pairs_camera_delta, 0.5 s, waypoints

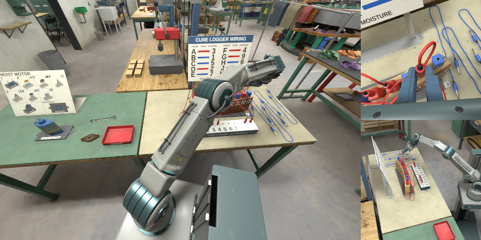R 418 -218 779, 11 4 99, 98 16 -12, 12. Base. Head -77 47. Camera 681, 0 -68 -73

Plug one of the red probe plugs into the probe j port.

position x=+6 y=-1 z=+39 rotation rx=+4.1 ry=+0.5 rz=-1.7 grip=-12 | base forward=+0 left=+0 turn_left=+0.0 | head pan=+0.1 tilt=+0.0
